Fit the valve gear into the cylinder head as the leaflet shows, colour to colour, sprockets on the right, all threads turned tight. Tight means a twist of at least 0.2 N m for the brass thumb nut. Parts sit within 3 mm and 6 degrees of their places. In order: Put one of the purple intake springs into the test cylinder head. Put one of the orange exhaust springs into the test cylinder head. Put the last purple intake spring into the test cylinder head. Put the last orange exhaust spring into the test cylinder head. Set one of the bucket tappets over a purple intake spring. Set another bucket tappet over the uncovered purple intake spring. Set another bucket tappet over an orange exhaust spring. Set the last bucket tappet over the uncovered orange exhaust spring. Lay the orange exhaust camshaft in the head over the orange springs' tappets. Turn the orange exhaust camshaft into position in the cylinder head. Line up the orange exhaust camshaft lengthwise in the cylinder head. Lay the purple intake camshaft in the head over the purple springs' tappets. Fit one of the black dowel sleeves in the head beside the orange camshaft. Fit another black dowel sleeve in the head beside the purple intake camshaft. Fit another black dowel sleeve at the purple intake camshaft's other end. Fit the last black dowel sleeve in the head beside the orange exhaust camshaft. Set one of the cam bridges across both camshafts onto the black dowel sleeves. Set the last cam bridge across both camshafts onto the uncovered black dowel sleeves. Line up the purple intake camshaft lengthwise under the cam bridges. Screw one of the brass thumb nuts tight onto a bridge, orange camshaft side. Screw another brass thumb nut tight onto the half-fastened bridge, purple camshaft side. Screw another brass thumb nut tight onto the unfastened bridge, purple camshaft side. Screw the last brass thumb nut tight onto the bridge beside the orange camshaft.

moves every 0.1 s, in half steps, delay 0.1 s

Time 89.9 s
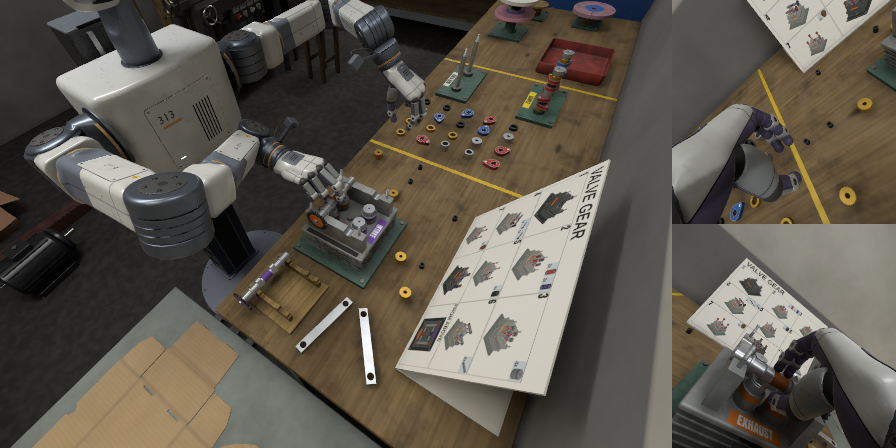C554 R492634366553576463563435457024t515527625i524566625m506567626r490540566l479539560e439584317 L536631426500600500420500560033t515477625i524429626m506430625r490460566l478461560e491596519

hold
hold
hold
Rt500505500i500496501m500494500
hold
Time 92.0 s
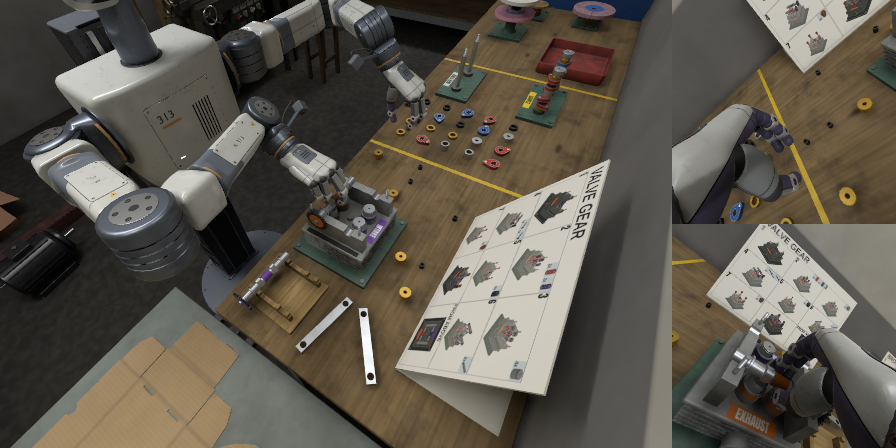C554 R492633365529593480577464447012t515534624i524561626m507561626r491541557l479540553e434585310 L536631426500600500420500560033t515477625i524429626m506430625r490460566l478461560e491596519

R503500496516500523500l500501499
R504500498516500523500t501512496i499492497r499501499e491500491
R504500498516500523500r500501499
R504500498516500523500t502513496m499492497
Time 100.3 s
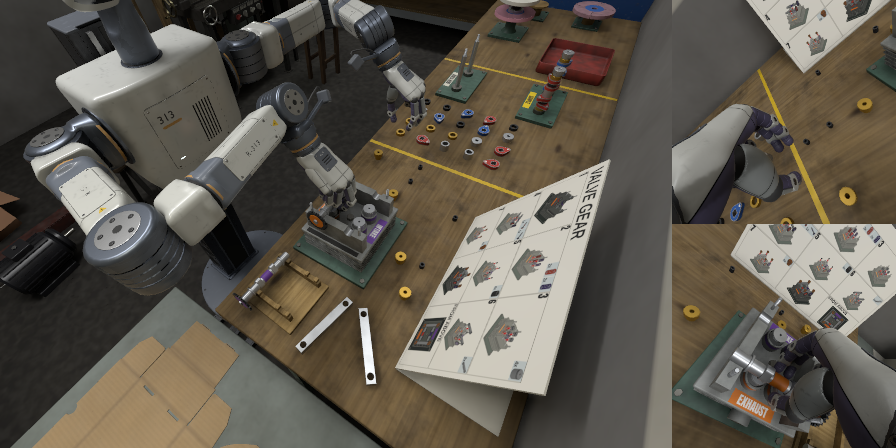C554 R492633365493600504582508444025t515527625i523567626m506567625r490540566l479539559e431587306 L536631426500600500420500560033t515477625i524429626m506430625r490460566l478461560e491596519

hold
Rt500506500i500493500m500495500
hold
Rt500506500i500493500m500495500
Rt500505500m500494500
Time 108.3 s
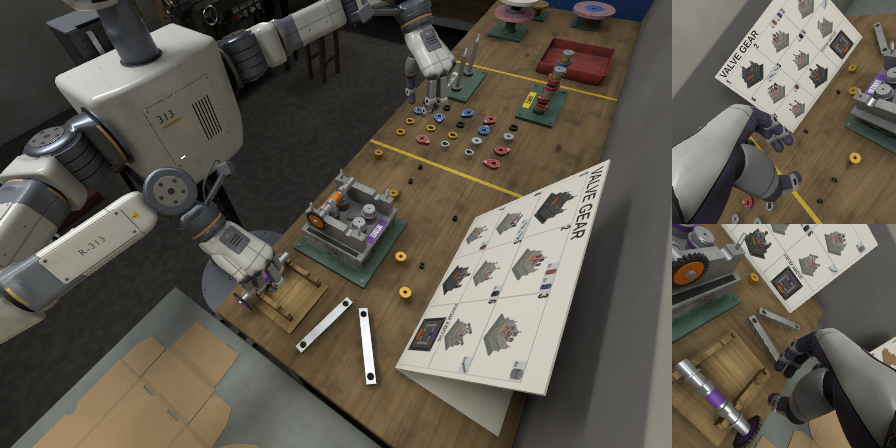C554 R457635319495599487591499458027t514526624i524568625m506568625r490540566l479539559e375593279 L540605402499600500451500587033t515477625i524429626m506430625r490460566l478461560e510587497

R484554545494530505500 L516534501500510500500
R489550528497518504500
R494532514498508501500 L498498501
hold
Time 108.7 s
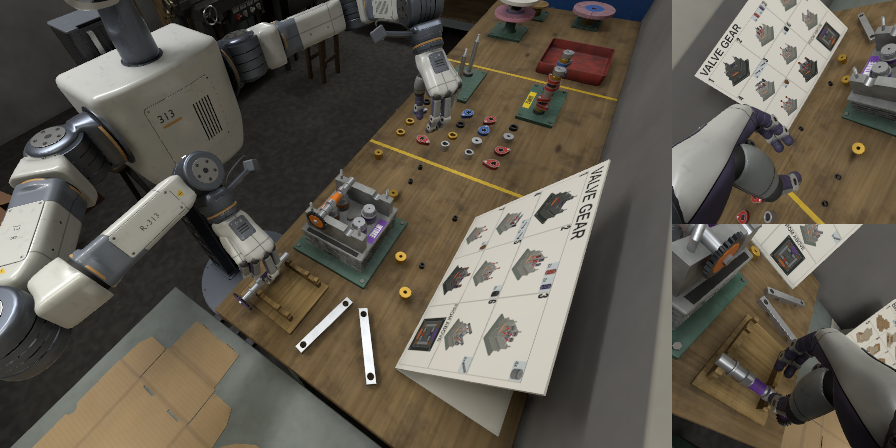C554 R453645329489598484580500440027t514526624i524568625m506568625r490540566l479539559e392597282 L545614403499600500459500591033t515477625i524429626m506430625r490460566l478461560e509590499

hold
hold
R504516498501500502500
R504532498
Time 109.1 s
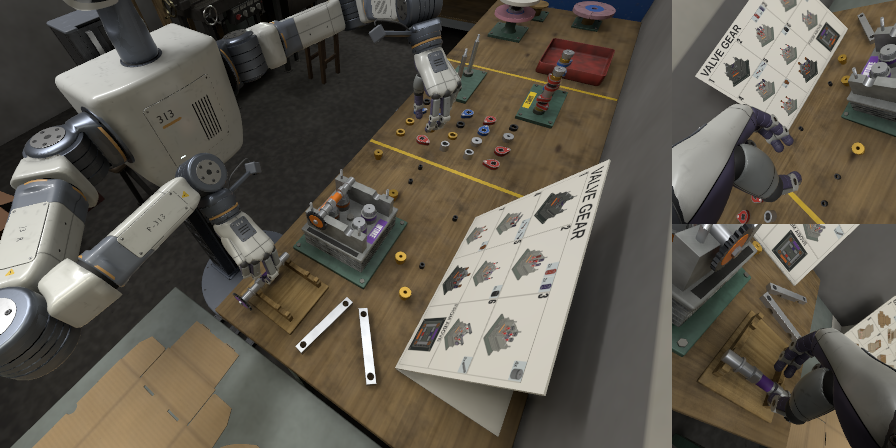C554 R453647330488598484580499439027t514526624i524568625m506568625r490540566l479539559e393598282 L544613403500600500459500591033t515477625i524429626m506430625r490460566l478461560e509590499

R502540499501500502500
R502534499e500514500
R500520500e500504500
R500506500
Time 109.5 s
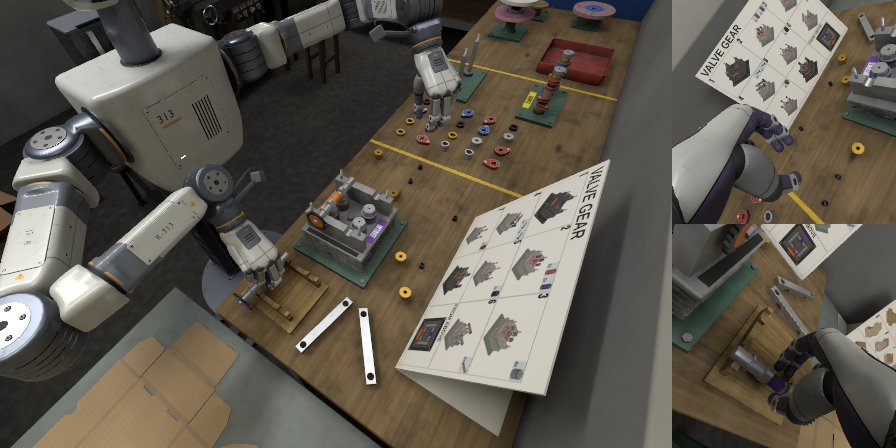C554 R453654329487598484580501439027t514526624i524568625m506568625r490540566l479539559e394602282 L544613403500600500459500591033t515477625i524429626m506430625r490460566l478461560e509590499

R500500500
Rt501506500i500495500m500495500
hold
Ri500495500m500495500
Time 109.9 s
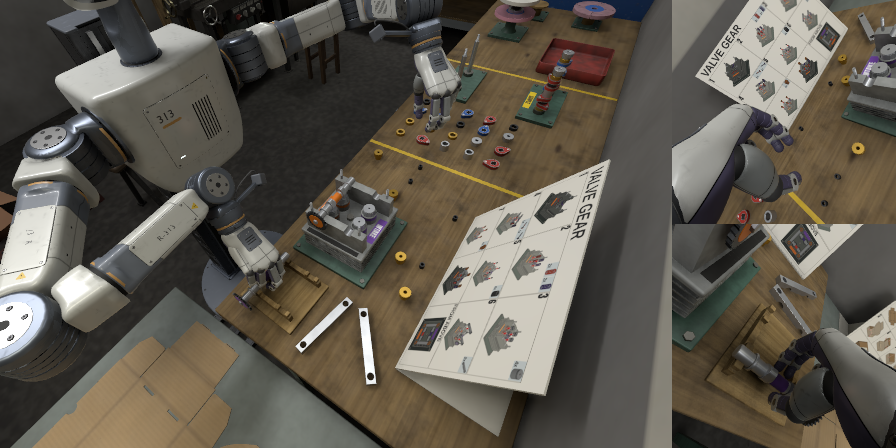C554 R453654329487598484580501439021t515529624i524566625m506565625r490540566l479539559e394601282 L544613403500600500459500591033t515477625i524429626m506430625r490460566l478461560e509590499

Rt500504500i500495500m500495500
Rt500499500i500495500m501500500
Rt500499500i500495500
Rt500506498i499498499m500496498
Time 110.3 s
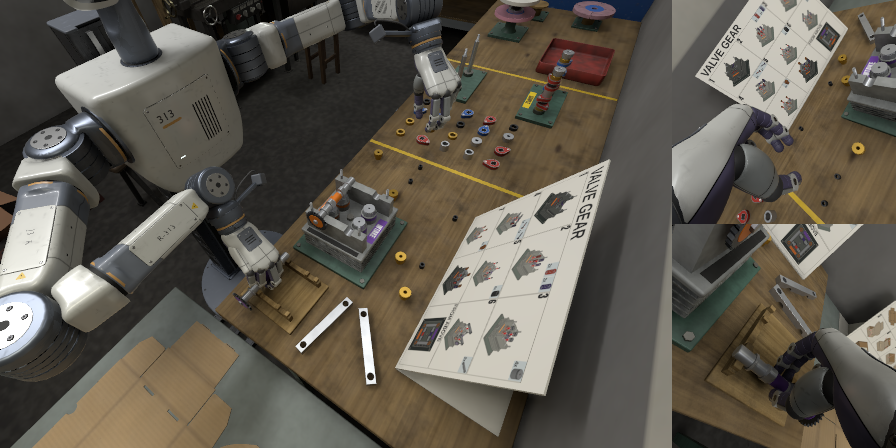C554 R453654329487598484580501439016t515531625i524560626m507563626r490540566l479539559e394601282 L544613403500600500459500591033t515477625i524429626m506430625r490460566l478461560e509590499

Rt502518494i498493497m499491496r500500498l500500498
Rt502524492i498490496m499488496r500500497 L500500500
Rt502522492i498489496l501500497
R500494500m499490496r500500497
R503474501t502520493r500500497l501501497
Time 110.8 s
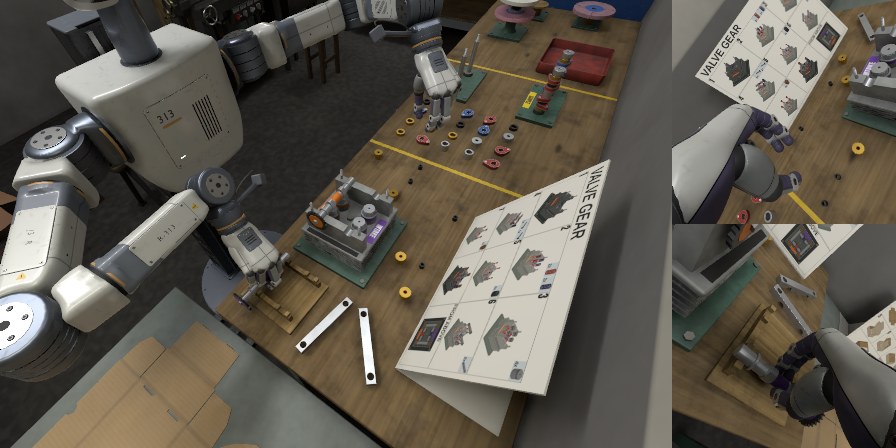C554 R453654329487598484580501439011t515534624i523560625m507561625r490540563l479539557e394602282 L545613403500600500459500591033t515477625i524429626m506430625r490460566l478461560e509590499

R509450505
R527426514501500502500t502522492m499489495r500500497l500500498e531432509 Le500502500
R544410521500498504500t503525490i498487495m499488494l500500498e545400520 Le500494500
R557400526t503527488i498486494m499487493r500501497l500500498e551388531
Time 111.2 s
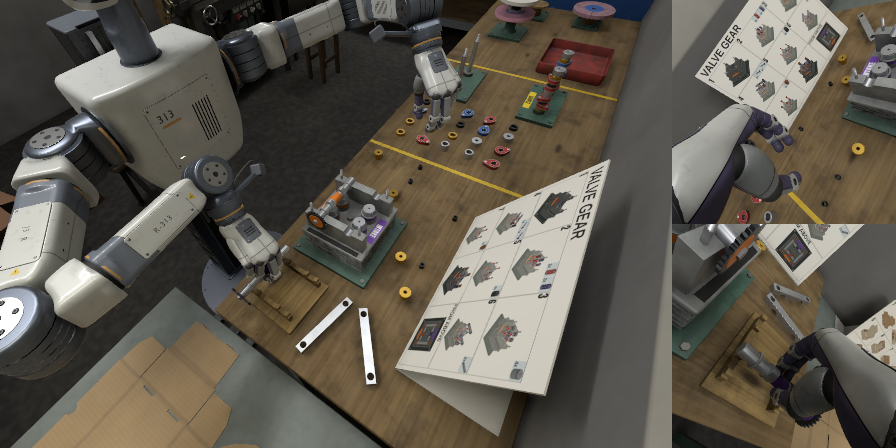C554 R455646330487598485580501439011t515534624i523560625m506560625r490540560l479540554e396595283 L544613402500600500459500591033t515477625i524429626m506430625r490460566l478461560e509590499

R559400529500498504500t503529488i498485494m499486493l500501498e545392538
R561404530500498504500e545410542
R567414532500498504500r499501499l500501499e551438546
R582438536500498504500e565464551
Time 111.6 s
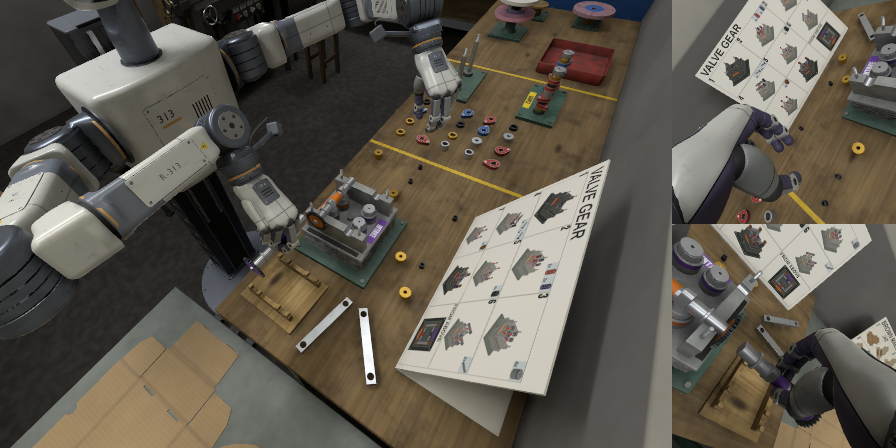C554 R467626336484597484580504441011t515534624i523559625m506560625r491541557l479540552e406574290 L545614403500600500459500591033t515477625i524429626m506430625r490460566l478461560e509589499

R594466543500498504500e575478559
R603492548500498504500r500501499l500501499e583494564
R604514549500498504500e582508567
R601532547499498503500e578520569
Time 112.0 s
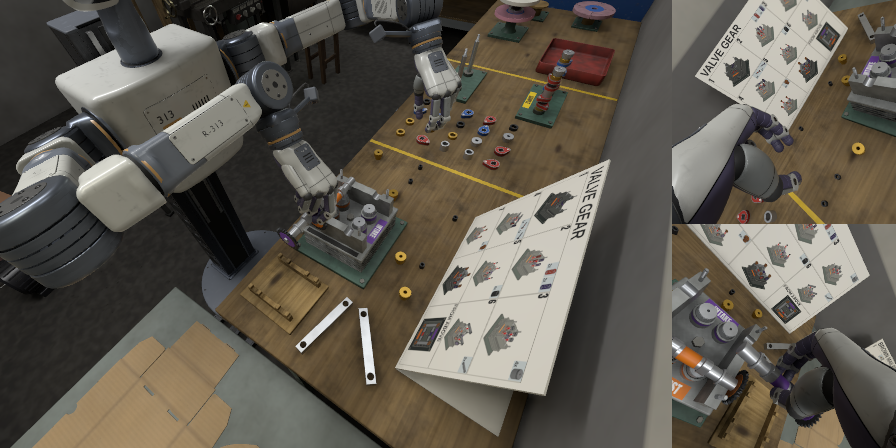C554 R485618344480597484581507442011t515534624i523559625m506560625r490542557l478541551e421569302 L545614403500600500459500591033t515477625i524429626m506430625r490460566l478461560e509589499

R594540541499498503500e571526568
R574542533e553526554
R549538523500498500500
R523524511
